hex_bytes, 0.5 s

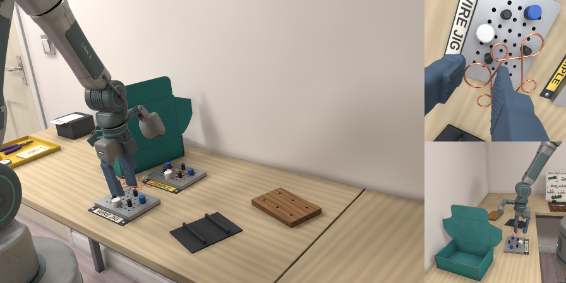R -264 493 1027, 5 99 9, 55 -11 83, 35. Base. Camera 1372, -3 36 93, 100 9 0

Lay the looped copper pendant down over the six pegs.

9E37E29508017E38E3AC8800800800
